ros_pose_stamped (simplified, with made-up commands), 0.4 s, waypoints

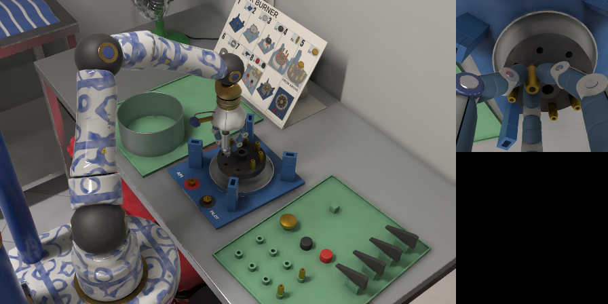R 491 169 147, -1 -1 -100, 71 71 -1, 9, tips 0 -12 146, 11 6 147, -11 6 146. Base. Camera -149 -734 1175, 42 59 -69, 82 -58 0
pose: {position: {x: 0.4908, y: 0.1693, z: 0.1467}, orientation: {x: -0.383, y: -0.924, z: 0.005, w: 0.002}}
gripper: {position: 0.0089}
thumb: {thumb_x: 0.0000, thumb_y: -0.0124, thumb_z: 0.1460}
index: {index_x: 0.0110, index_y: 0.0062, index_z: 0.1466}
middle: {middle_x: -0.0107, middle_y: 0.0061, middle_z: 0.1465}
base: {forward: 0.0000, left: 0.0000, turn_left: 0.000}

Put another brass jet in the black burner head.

pose: {position: {x: 0.5068, y: 0.2127, z: 0.1226}, orientation: {x: -0.383, y: -0.924, z: 0.000, w: 0.001}}
gripper: {position: 0.0000}
thumb: {thumb_x: 0.0000, thumb_y: 0.0030, thumb_z: 0.1372}
index: {index_x: -0.0091, index_y: -0.0053, index_z: 0.1329}
middle: {middle_x: 0.0093, middle_y: -0.0053, middle_z: 0.1327}
base: {forward: 0.0000, left: -0.0002, turn_left: 0.000}
